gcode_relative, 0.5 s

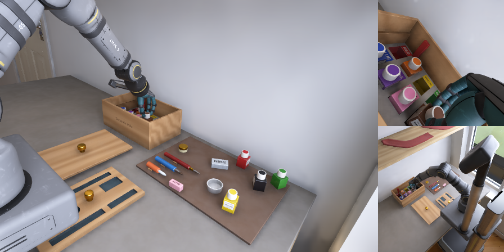R 576 182 92, 1 0 -100, 97 22 1, 17, tips 12 24 104, 18 53 105, 3 54 105. Base. Camera 47 -443 472, 70 55 -46, 65 -75 9

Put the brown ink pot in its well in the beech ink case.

G91 G1 X-0.4 Y0.4 Z-23.9 A0.0 B0.0 C0.0 S2.3
